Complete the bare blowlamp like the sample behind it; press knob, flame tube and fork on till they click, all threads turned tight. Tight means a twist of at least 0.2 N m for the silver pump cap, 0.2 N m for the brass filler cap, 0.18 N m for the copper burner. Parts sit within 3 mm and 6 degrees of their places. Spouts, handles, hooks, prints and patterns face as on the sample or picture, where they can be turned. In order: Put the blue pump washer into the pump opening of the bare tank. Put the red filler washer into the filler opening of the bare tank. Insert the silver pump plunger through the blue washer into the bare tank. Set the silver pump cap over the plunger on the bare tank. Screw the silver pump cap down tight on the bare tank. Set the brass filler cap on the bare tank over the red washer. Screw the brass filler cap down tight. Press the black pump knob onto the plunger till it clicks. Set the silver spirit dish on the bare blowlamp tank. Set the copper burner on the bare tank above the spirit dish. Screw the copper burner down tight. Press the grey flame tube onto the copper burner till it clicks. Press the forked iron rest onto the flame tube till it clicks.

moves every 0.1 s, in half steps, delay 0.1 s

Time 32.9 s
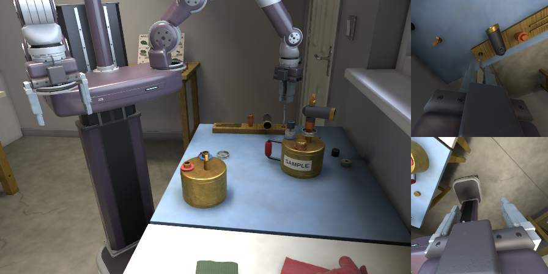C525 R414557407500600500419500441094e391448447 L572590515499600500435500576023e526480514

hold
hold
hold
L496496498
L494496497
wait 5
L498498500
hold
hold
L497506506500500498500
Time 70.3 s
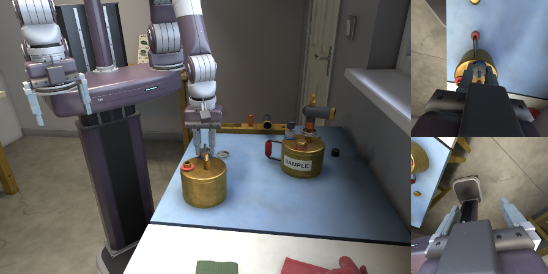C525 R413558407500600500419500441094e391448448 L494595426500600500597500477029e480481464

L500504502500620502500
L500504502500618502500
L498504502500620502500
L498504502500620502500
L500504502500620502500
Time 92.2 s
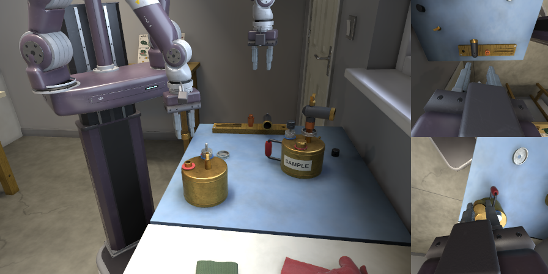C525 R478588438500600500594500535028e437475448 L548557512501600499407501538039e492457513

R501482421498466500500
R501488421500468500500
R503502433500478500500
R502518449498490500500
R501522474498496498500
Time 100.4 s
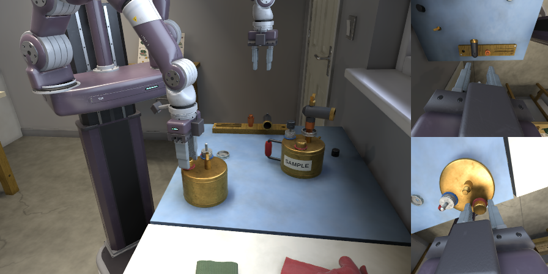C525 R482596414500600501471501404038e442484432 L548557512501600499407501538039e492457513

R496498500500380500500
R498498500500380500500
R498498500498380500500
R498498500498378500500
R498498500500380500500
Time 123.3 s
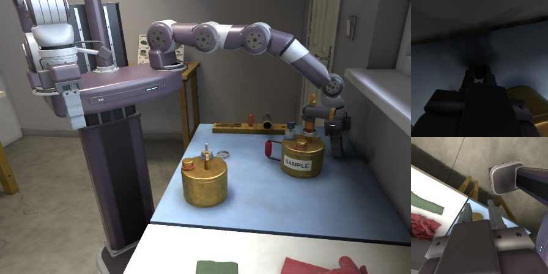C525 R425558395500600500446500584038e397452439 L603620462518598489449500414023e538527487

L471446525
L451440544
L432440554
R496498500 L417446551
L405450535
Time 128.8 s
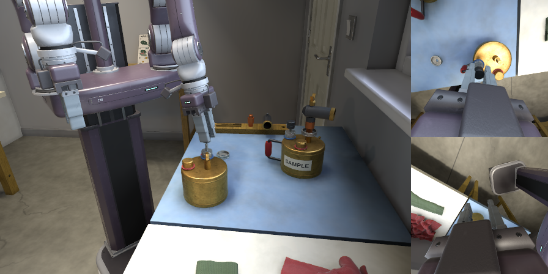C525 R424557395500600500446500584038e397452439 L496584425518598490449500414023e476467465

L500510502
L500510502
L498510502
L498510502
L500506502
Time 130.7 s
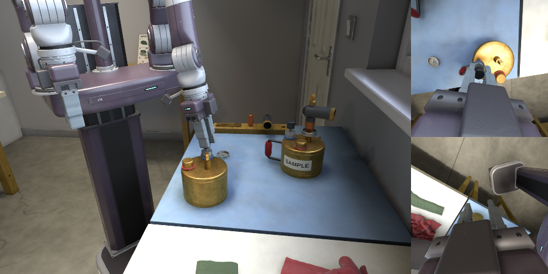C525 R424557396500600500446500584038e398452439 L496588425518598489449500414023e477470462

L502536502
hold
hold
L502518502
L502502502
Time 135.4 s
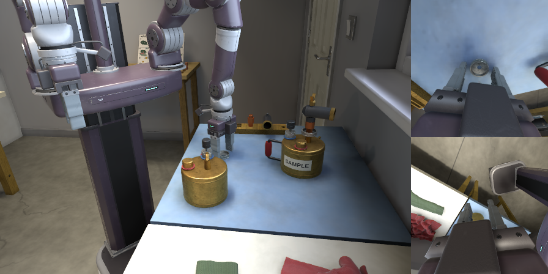C525 R424557395500600500446500584038e397452439 L508619470500600500431500428060e511492467

hold
hold
L498498500500500500460
L500498500500500500460
L500498500500500500460
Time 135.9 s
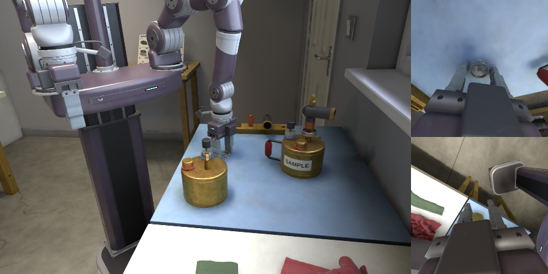C525 R424557395500600500446500584038e397452439 L508621470500600500431500427055e511494467

L498498502500500500490
L498498502500500500490
L498498502500500500490
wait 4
L500482500
L500462496
L502440486
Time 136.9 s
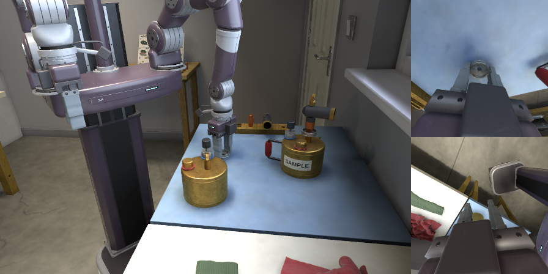C525 R425557395500600500446500584038e397452439 L508620470500600500431500428043e511493467

L507428473
L515426456
L521432437
L524440423
L525448413
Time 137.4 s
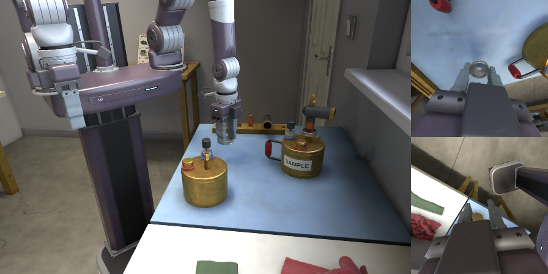C525 R424557395500600500446500584038e398452439 L512601458500600500431500428043e502477470

L518452407
L506452409
L492452410498500500500
L480452412
L466452415
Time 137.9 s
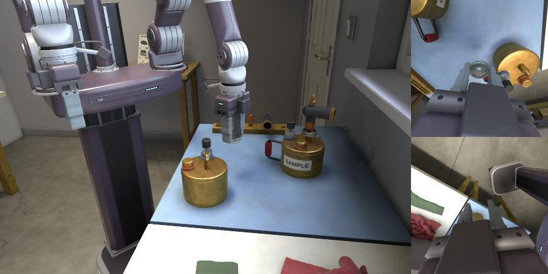C525 R424557395500600500446500584038e397452439 L514589436500600501431501427043e494472465

L457454416
L453462423
L454472431
L462492446
L472510463
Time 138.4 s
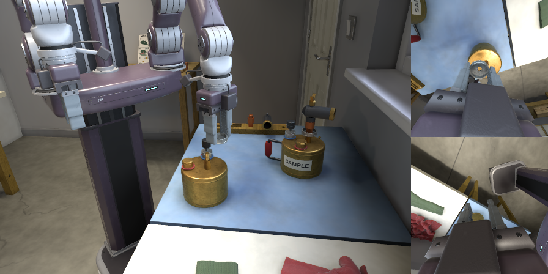C525 R424557395500600500446500584038e397452439 L502578412500600500431500427043e484472459

L486516481
L495514494
hold
hold
hold
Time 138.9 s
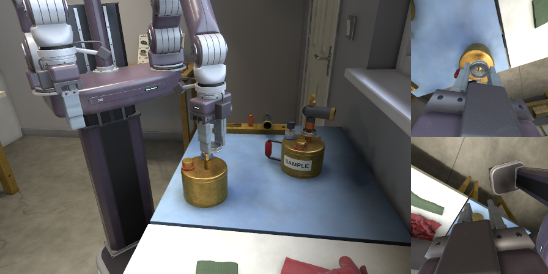C525 R424558395500600500446500584038e397452439 L499582408500600500431500427043e483475455

hold
hold
hold
hold
hold
L500498502
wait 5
L488504515
L477512527
L477516525
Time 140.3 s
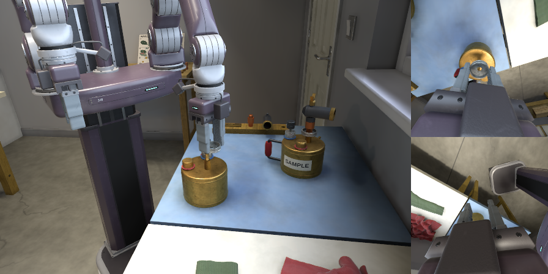C525 R424558395500600500446500584038e397452439 L498583410500600500431500427043e482475455

L486516516
L493510509
hold
hold
hold
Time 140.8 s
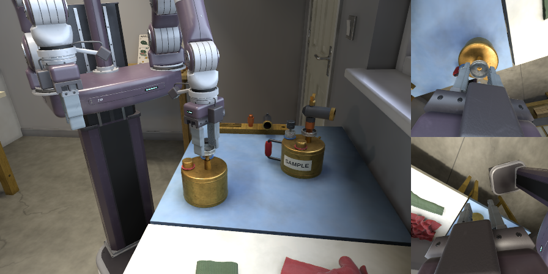C525 R424558395500600500446500584038e397452439 L495586413500600500431500427043e481475455

hold
L500502502
L500508502
L500510502
L500508502
L500508502
L498510502
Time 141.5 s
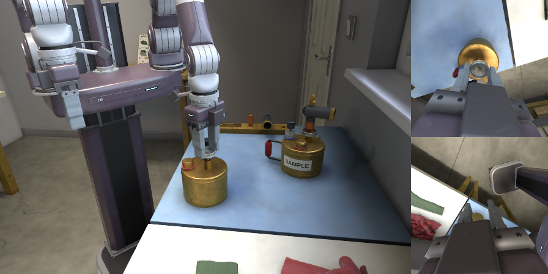C525 R424558395500600500446500584038e397452439 L495588413500600500431500427043e481476455

L498510502
L500510502
L500510502
L500508502
hold
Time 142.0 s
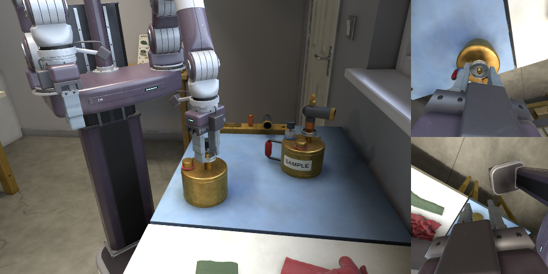C525 R424558395500600500446500584038e397452439 L495591413500600500431500427043e482478453

hold
L498498502500500500510
hold
hold
hold
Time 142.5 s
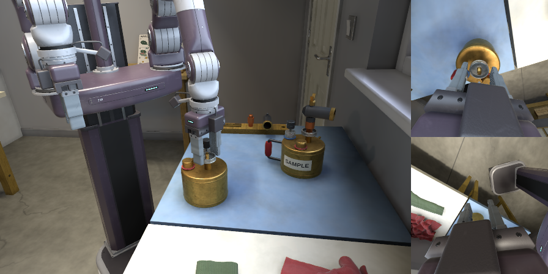C525 R424558395500600500446500584038e397452439 L495592412500600500431500427053e482479453

L500496502
L500484502
L500466504
L506452519
L514446539
L525454564500496500500
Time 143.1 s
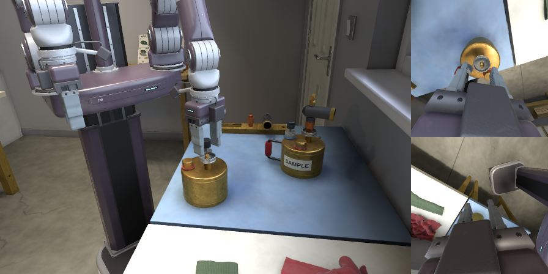C525 R424558395500600500446500584038e397452439 L496584415500600500431500427053e481474456

L534466587500492500490
L539478598502490500500
L541484600502490500500
L539488602502490500500
L539492602502492500500
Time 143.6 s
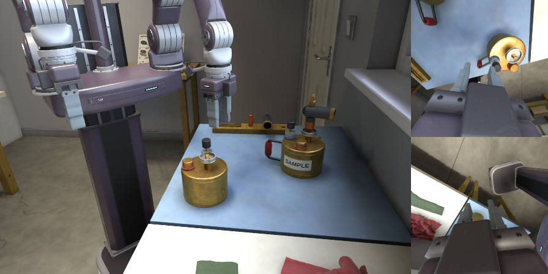C525 R424557395500600500446500584038e397452439 L506577438500600499437499422043e485463471

L539496602502492500500
L539498602502490500500
L539502602502490500500
L539508602502490498500
L539514600502490498500
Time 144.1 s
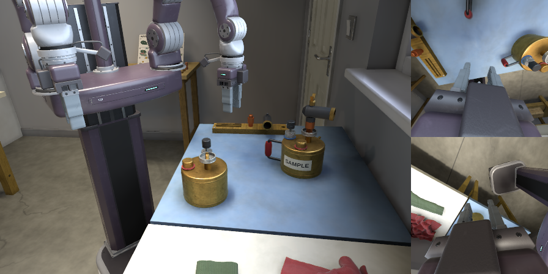C525 R424557395500600500446500584038e398452439 L517577465499600499444499417043e491458486

L539518600502490500500
L539522598502492500500
L539526598502492498500
L537528599502490498500
L537530599502490498500
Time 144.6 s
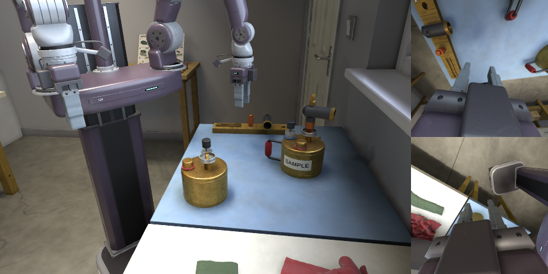C525 R424557395500600500446500584038e397452439 L527582488499600499450499413043e501460499

L539534596502492500500
L539536594502492500500
L534540585
L526544572502496498500
L517544548
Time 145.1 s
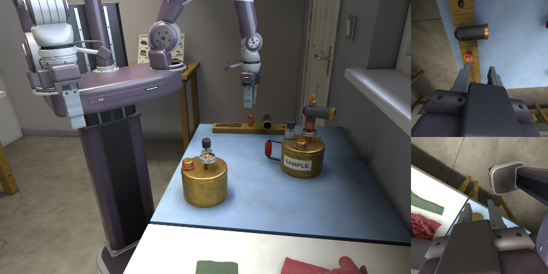C525 R425557395500600500446500584038e397452439 L538593515499600499457498410043e514468514

L509540527
Re500502500 L503530512e529524507
L500516504
L498506500
hold
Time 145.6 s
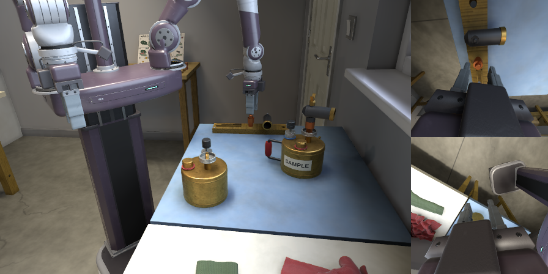C525 R425557395500600500446500584038e397452439 L540601520500600499457499410043e521476519

hold
hold
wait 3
L498498498
hold
hold
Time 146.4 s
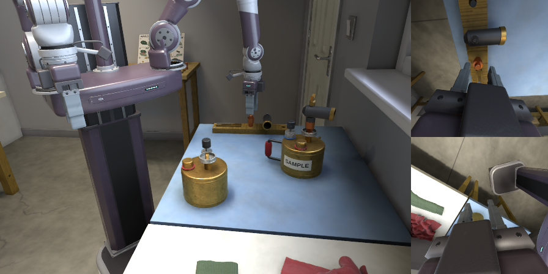C525 R425557395500600500446500584038e397452439 L540601520500600499457500409043e521476519

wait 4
L494510505502498500500
L493524509
L497536508
L498540504
L498532500
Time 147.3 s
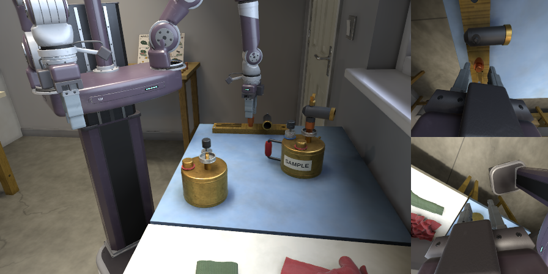C525 R424557395500600500446500584038e397452439 L539606521500600500458500409043e524480520

L498520500
L498508500
hold
hold
L498498500500500500460
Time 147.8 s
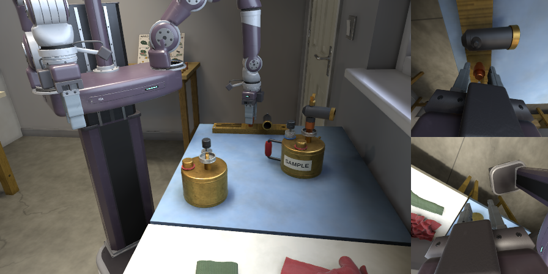C525 R425557395500600500446500584038e397452439 L539611521500600500458500409043e527485520

L498498500500500500460
L498498500500500500469
hold
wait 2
L498480500
L496462496
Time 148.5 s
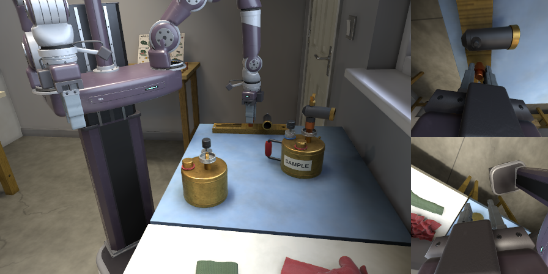C525 R425557395500600500446500584038e397452439 L539611521500600500458500409025e527485520

L490442479500496500500
L481432458500492500500
L471432437500484500500
L465440419500478500500
L462448412498474500500
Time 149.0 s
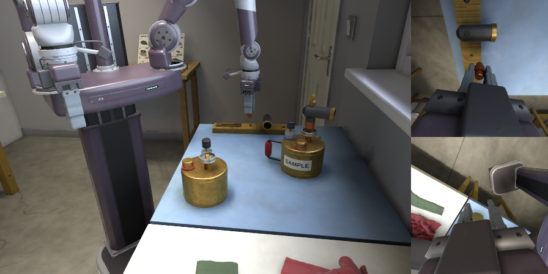C525 R425557395500600500446500584038e397452439 L537599515500600501462501407025e518472513

L462452410498470500500
L462452408498462502500
L462454410498454502500
L460456408498446500500
L459458406498438500500
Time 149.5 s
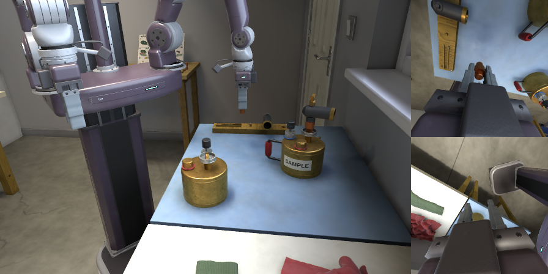C525 R425557395500600500446500584038e397452439 L527584489500600501496501400025e503461497

L459462404498434500500
L461468404498434500500
L461472402498434500500
L459476400498432502500
L459480400498434502500
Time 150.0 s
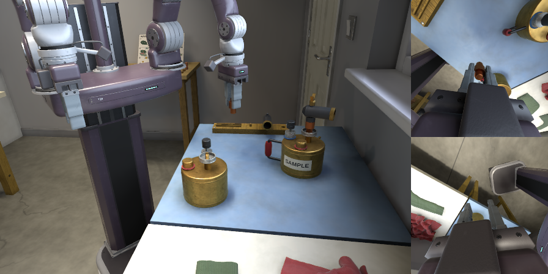C525 R424557395500600500446500584038e397452439 L517575466501600501547500412025e490457487

L459482400498434500500
L459488400498432500500
L459490400498434500500
L459494398498434500500
L459496400498436500500
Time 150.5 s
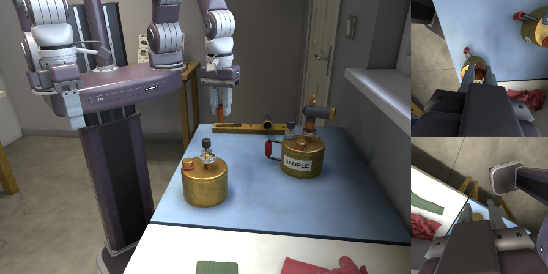C525 R424557395500600500446500584038e397452439 L505571437500600501592500461025e484460474

L462504408498444500500
L465510419498456500500
L476520442498474500500
L484528466498488500500
L492522485
